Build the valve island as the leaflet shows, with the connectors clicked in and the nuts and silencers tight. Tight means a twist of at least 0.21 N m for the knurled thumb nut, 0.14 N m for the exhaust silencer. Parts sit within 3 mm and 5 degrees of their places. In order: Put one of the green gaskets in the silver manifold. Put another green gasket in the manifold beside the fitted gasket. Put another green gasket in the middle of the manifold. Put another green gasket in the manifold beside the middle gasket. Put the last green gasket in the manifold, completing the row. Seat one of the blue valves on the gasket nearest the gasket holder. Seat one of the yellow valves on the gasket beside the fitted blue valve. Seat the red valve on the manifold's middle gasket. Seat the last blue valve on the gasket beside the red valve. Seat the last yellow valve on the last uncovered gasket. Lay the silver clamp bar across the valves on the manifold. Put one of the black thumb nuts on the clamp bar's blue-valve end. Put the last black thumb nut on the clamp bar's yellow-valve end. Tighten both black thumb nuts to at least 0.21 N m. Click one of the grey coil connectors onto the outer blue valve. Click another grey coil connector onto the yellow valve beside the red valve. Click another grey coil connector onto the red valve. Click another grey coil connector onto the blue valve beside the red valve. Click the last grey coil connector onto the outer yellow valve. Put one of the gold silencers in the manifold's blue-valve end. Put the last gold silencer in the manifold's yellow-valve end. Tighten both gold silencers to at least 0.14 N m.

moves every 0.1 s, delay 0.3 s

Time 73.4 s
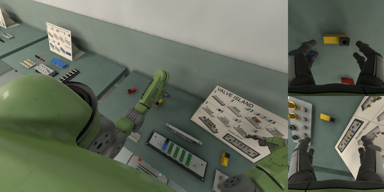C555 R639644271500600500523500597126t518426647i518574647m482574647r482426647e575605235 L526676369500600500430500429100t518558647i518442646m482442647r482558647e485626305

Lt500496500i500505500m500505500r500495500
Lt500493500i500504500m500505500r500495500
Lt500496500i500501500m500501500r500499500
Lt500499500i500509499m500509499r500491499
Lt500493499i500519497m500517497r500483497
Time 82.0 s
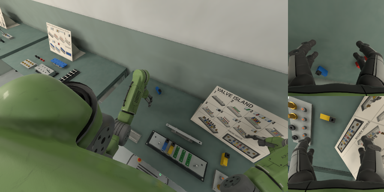C555 R639645271500600500523500597126t518426647i518574647m482574647r482426647e575606235 L494665361501600499404501527105t518560647i518440647m482440647r482559646e469621289

L466506555501465501500
L467506552501467500500
L472506545502471500500
L479507532502479500500
L487506519502487500500
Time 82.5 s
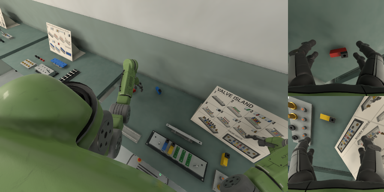C555 R639645271500600500523500597126t518426647i518574647m482574647r482426647e575606235 L477669389500600498406500465104t518560647i518440647m482440647r482559646e468620312

L494503508502494500500
hold
L500498499
hold
hold
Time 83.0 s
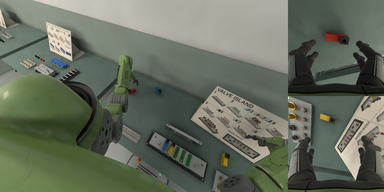C555 R639645270500600500523500597126t518426647i518574647m482574647r482426647e575606234 L469672401501600499419500441104t518560647i518440647m482440647r482559646e465617325

hold
L500499499
L501499499
hold
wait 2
L500505498500503501500t500496500i500503500m500504500r500496500
